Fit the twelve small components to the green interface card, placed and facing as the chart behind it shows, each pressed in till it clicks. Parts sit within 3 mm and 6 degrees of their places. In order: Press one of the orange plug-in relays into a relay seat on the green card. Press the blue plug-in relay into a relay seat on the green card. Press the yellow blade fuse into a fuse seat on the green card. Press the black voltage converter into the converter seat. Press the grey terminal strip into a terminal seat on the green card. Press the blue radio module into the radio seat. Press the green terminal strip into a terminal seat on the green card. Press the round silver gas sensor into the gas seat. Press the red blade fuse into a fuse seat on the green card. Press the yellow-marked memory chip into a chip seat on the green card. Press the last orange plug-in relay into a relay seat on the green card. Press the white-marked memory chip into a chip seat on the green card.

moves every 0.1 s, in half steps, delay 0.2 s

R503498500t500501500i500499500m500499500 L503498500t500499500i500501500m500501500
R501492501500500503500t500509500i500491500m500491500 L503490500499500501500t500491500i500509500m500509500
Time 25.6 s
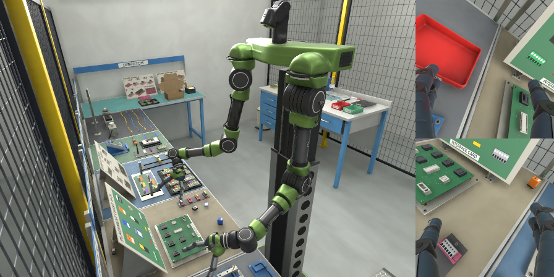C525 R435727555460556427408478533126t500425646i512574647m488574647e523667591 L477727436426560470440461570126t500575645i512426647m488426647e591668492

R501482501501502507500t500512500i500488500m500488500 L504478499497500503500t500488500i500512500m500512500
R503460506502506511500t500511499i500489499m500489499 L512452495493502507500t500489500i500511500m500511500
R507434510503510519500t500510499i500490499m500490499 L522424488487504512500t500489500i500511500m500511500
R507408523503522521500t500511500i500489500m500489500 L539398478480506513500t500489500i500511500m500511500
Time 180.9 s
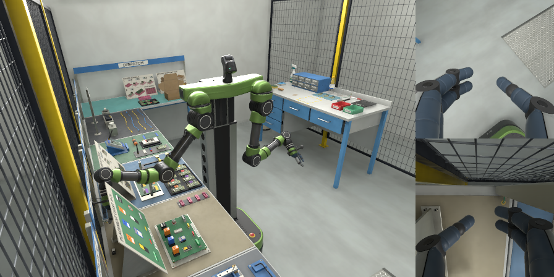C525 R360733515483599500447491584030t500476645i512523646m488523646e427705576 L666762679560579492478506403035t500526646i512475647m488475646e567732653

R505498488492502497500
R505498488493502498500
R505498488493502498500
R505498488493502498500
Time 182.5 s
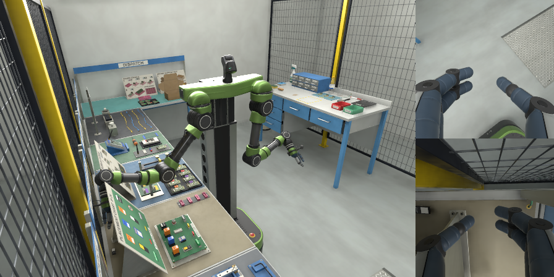C525 R362733506488598485450507586030t500476645i512523646m488523646e427705577 L666762679560579492478506403035t500526646i512475647m488475646e567732653

R504496486490500498500
R505496488492500500500
R505496488493500498500
R505496488493500498500
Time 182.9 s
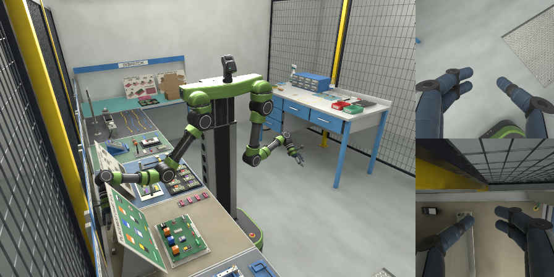C525 R363733503489598481451512586030t500476645i512523646m488523646e427705577 L666762679560579492478506403035t500526646i512475647m488475646e567732653

R503496489492500500500
R503496489492500500500
R505496490493500498500
R503496492494500500500
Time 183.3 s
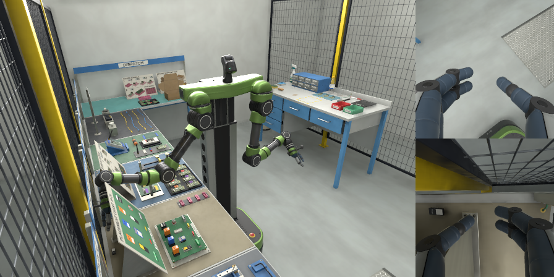C525 R363732501490597477451515586030t500476645i512523646m488523646e428705577 L666762679560579492478506403035t500526646i512475647m488475646e567732653

hold
R501498499497500500500
hold
hold
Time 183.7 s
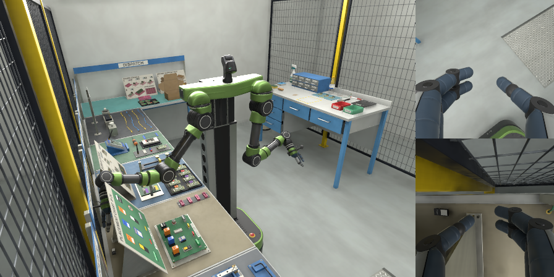C525 R364732499490596474451518585030t500476645i512523646m488523646e428706577 L666762679560579492478506403035t500526646i512475647m488475646e567732653

hold
R500496500500502500500t500491500i500509500m500509500
R499496496499506499500t500483500i500517500m500517500
R498496491496508498500t500477500i500524500m500524500
R498498489494510497500t500474500i500526500m500526500
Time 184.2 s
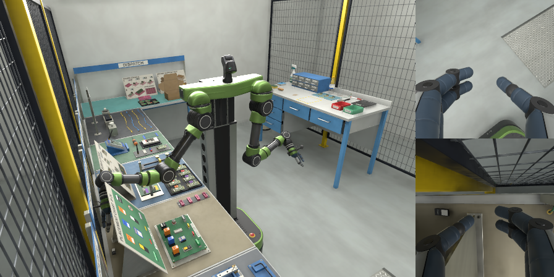C525 R364732499491596474451518585033t500474646i512525646m488525646e428706577 L666762679560579492478506403035t500526646i512475647m488475646e567732653

R499498487494510497500t500473500i500527500m500527500
R499498487494510497500t500473500i500527500m500527500
R499496487492508497500i500519499m500519499
R502494487492508497500t500491499
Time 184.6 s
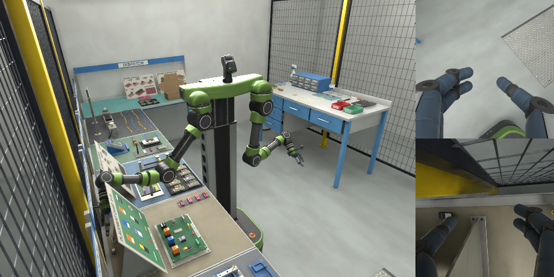C525 R363732497491596472455521587095t500443646i512555647m488555647e428706576 L666762679560579492478506403035t500526646i512475647m488475646e567732653

R502494487492508497500
R503494489493506495500i500501500m500501500
R503494489493506495500
R505494488492506494500
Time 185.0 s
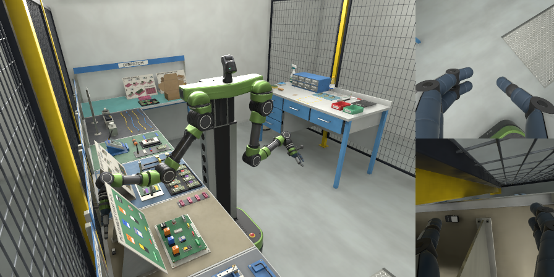C525 R363732495491595469460525588126t500425646i512574646m488574646e428706576 L666762679560579492478506403035t500526646i512475647m488475646e567732653

R505492488492506494500
R505492488492504494500
R503492489493504495500
R505492490493504495500
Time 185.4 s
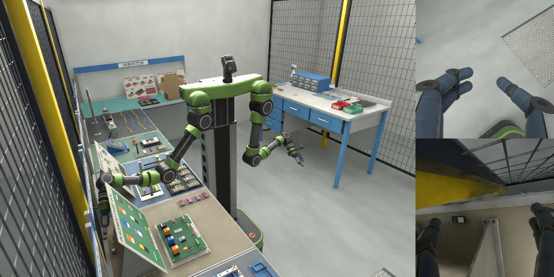C525 R364731492493594465464530588126t500425646i512574646m488574646e429706576 L666762679560579492478506403035t500526646i512475647m488475646e567732653

R506492489493504495500
R506492489492504494500
R506492489492504494500
R506492489492502494500
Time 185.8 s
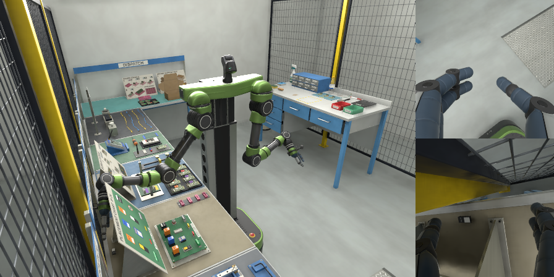C525 R364730490495592462467534588126t500425646i512574646m488574647e429706576 L666762679560579492478506403035t500526646i512475647m488475646e567732653

R505492490492502494500
R506492489492502494500
R506492492492502494500
R506492492492504494500
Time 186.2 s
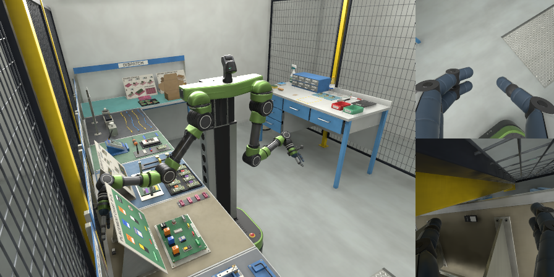C525 R365729488498591458470539587126t500425646i512574647m488574647e429706576 L666762679560579492478506403035t500526646i512475647m488475646e567732653

R506490492492504494500
R506490489493502495500
R508490490493502495500
R508490490492502497500
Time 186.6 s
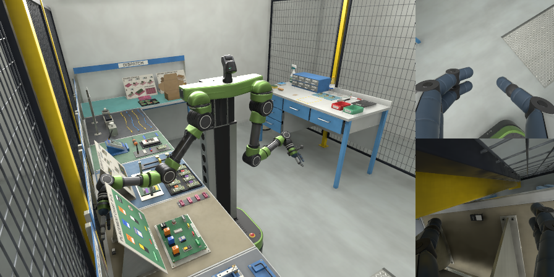C525 R366728486500589454473544586126t500425646i512574647m488574647e429706576 L666762679560579492478506403035t500526646i512475647m488475646e567732653

R506488492490502495500
R506488492490500495500
R506488492492500494500
R506488492493500495500
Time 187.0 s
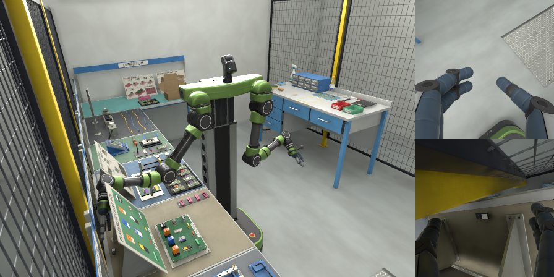C525 R367727484502587451475548584126t500425646i512574647m488574647e429707576 L666762679560579492478506403035t500526646i512475647m488475646e567732653

R506488492493502495500
R506488492493502495500
R506488492490500495500
R506488492490500495500
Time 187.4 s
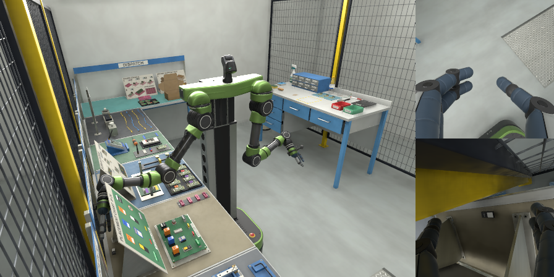C525 R368725482504585447476552582126t500425646i512574647m488574647e429706576 L666762679560579492478506403035t500526646i512475647m488475646e567732653

R505488493490500495500
R505488493492500497500
R505488493492500497500
R506488492492500497500
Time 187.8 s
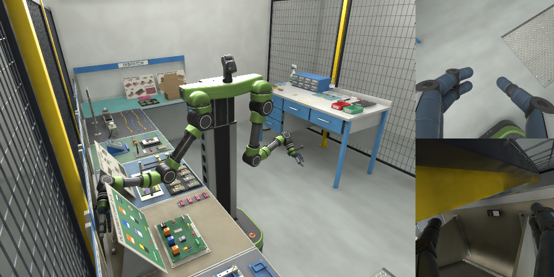C525 R369724481506582443478556580126t500425646i512574647m488574647e429707576 L666762679560579492478506403035t500526646i512475647m488475646e567732653

R506488492492500497500
R506486492492500497500
R506486492492500497500
R505486493492500497500
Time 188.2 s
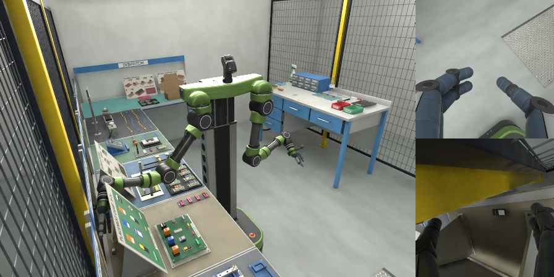C525 R369722479508579440479560577126t500425646i512574647m488574647e429707576 L666762679560579492478506403035t500526646i512475647m488475646e567732653

R505488493492500497500
R505488493492500497500
R506488492492500497500
R506488492490498495500
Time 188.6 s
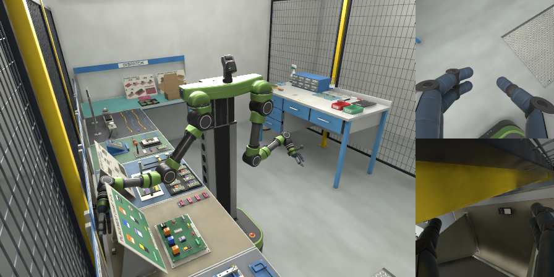C525 R370720477509577436480564574126t500425646i512574647m488574647e429707576 L666762679560579492478506403035t500526646i512475647m488475646e567732653

R506490492490498495500
R506490492490500495500
R508490490492500497500
R508492490492500497500
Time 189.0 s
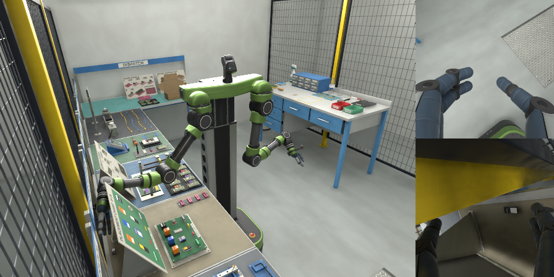C525 R371719476511573433481568571126t500425646i512574647m488574647e429707576 L666762679560579492478506403035t500526646i512475647m488475646e567732653

R508492490492500497500
R508494490490500495500
R506496489490500495500
R506496489490500495500
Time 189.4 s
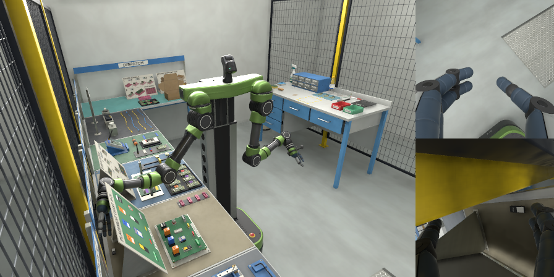C525 R372718474513570430483571568126t500425646i512574647m488574647e430707576 L666762679560579492478506403035t500526646i512475647m488475646e567732653

R506496489493500495500
R508496488493500495500
R508498488493500495500
R506500489490500495500
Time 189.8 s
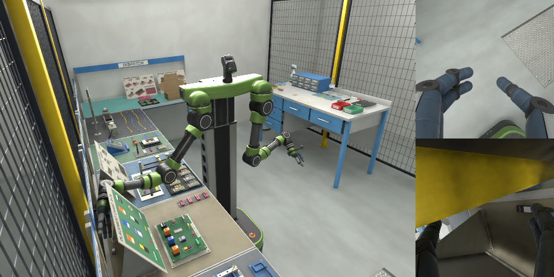C525 R373717472515566426485575564126t500425646i512574647m488574647e430707576 L666762679560579492478506403035t500526646i512475647m488475646e567732653

R506500489490500495500
R506500489490500495500
R506502489493500495500
R506504489493500495500
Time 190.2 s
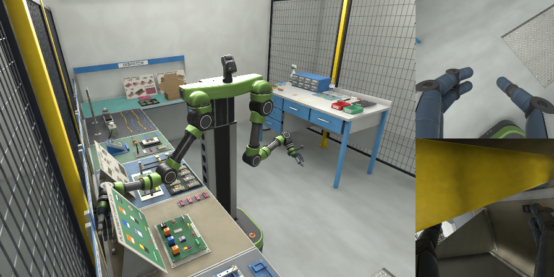C525 R374717469516562424487578561126t500425646i512574647m488574647e430707575 L666762679560579492478506403035t500526646i512475647m488475646e567732653

R505504490493500495500
R506506492492500494500
R506506492492500494500
R506508492492500494500
